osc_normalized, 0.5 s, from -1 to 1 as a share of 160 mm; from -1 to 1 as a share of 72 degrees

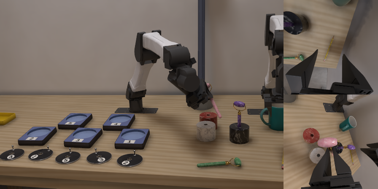R 314 54 158, -39 59 -70, 16 80 58, 11. L 399 299 128, 1 3 -100, 4 100 3, 75. Camera 1568 129 586, -92 -24 -31, -23 97 -8

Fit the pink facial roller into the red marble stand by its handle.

[-0.279, -0.055, 0.066, -0.167, 0.360, -0.299, 0.98, 0.000, 0.000, 0.000, 0.000, 0.000, 0.000, -1.00]
